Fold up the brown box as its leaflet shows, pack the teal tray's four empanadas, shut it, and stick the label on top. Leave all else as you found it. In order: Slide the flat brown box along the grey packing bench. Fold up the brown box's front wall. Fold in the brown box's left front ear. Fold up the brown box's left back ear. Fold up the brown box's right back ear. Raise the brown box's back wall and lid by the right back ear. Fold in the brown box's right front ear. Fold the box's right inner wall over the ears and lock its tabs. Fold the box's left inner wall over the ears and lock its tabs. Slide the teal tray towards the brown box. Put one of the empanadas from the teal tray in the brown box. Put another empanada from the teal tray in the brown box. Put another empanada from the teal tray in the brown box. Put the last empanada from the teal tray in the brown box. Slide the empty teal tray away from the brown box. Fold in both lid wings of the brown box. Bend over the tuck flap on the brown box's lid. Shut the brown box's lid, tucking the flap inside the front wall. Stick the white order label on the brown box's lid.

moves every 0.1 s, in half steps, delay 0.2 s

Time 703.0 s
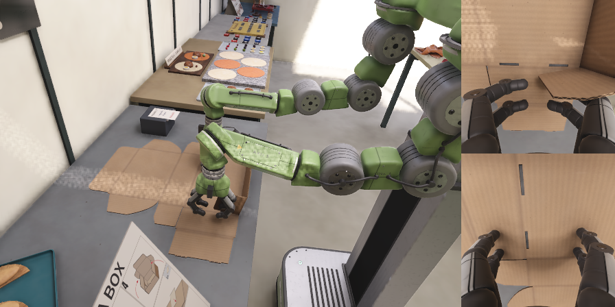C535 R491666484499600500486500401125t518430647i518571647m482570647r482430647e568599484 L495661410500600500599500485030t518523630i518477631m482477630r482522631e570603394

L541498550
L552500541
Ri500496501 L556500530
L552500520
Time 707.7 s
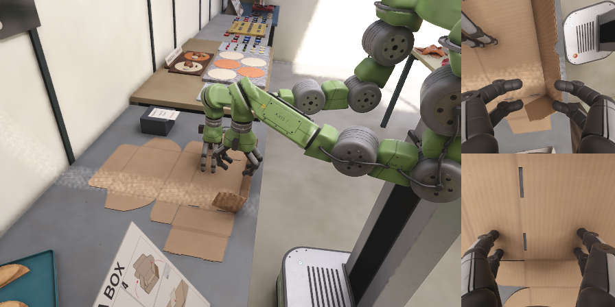C535 R491666484499600500486500401126t518429646i518571646m482571646r482429647e568599484 L511641436500600500591500459046t518531631i518469630m482469630r482531630e578594402

L453492482499538502500
L453498482499538502500
Rt500507502i500493502 L450502478499538502500
L447504475500538500500
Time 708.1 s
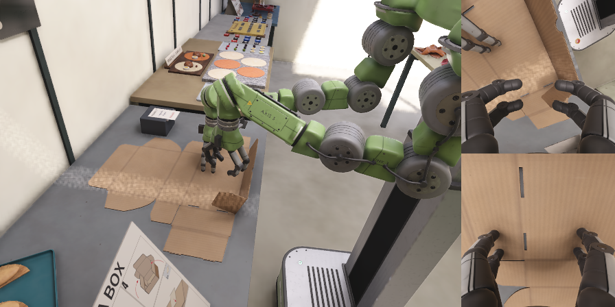C535 R491666484499600500486500401126t518429647i518571647m482571647r482430647e568599484 L503639434501600500579499438046t518531631i518469630m482469630r482531630e570593403

L446506473500538500500
L446506473499540502500
L446506473499540502500
L443506474501538502500
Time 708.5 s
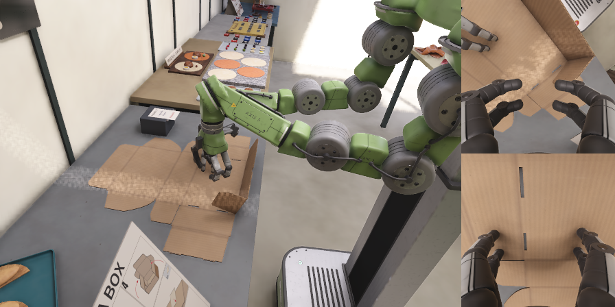C535 R491666484499600500486500401126t518429647i518571647m482571647r482429647e568599484 L491639428501600500556499417046t518531631i518469630m482469630r482531630e561593403

L442508472501538502500
L440512469499538502500
Ri500492502 L443522466499538502500
L449538461504538501500
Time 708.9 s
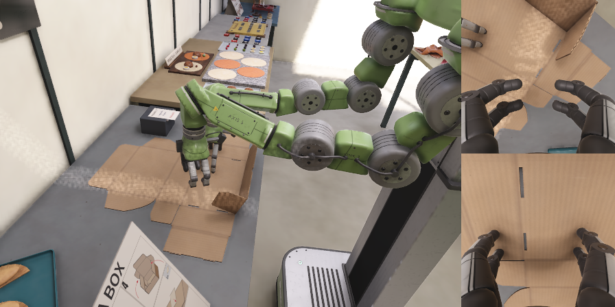C535 R491666484499600500486500401126t518429647i518571647m482571647r482429647e568599484 L481640424501600500534500406046t518531631i518469630m482469630r482531630e552592402

Rt500508502 L455556457506538502500
L459574450508536502500
L465578452508530502500
L471570458508524502500
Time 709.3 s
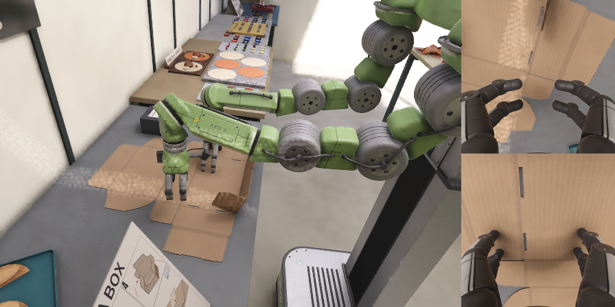C535 R491666484499600500486500401126t518429647i518571646m482571647r482429647e569599484 L468648415501600502504502400046t518531631i518469630m482469630r482531630e543592399

L479546473503516503500
L491522487
Rr500503500 L498506499
hold
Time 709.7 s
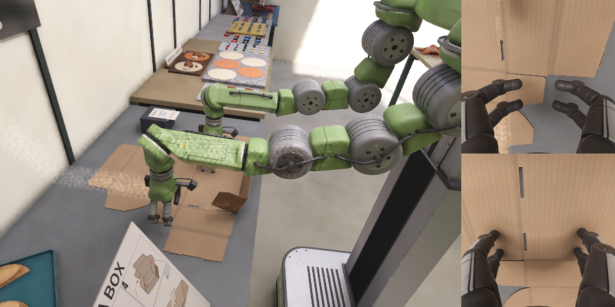C535 R491666484499600500486500401126t518429646i518571646m482571647r482429647e569599484 L462661407502600507486507401046t518531631i518469630m482469630r482531630e537592394

hold
Ri500491503 L491518510502504501500
Rr500501501 L483534516502506501500
Rt500508503 L483536514500504500500e464450510
